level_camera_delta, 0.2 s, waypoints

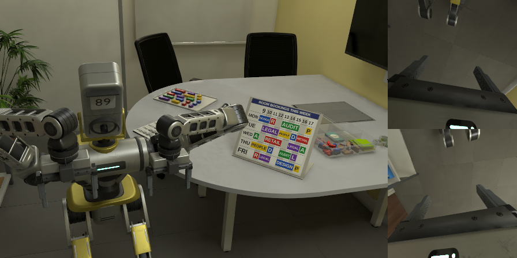R -293 570 747, 0 100 0, 93 0 36, 110. L -52 655 923, 0 100 0, 93 0 36, 110. Base. Camera 896, 2 44 90, 100 -4 0

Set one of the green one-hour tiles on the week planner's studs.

R501500500 L500500500 B510500525
